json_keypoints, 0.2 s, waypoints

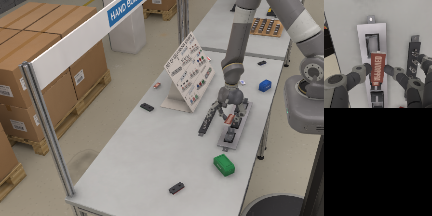R 375 -125 962, 0 0 -100, 94 -34 0, 26, tips 0 -26 175, 30 95 176, 0 23 177, -30 95 176. Base. Camera 394 1196 2028, 18 -78 -60, -98 -17 -7
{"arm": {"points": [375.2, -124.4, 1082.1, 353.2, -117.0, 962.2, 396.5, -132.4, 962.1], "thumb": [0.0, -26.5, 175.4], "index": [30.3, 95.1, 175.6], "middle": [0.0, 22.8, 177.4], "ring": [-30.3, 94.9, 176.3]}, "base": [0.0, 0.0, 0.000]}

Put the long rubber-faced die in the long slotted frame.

{"arm": {"points": [356.7, -187.8, 1082.5, 341.6, -183.3, 962.6, 371.2, -192.9, 962.5], "thumb": [0.0, -17.6, 172.7], "index": [30.3, 95.3, 175.5], "middle": [0.0, 8.6, 172.8], "ring": [-30.3, 94.8, 176.5]}, "base": [-0.1, 0.0, 0.000]}
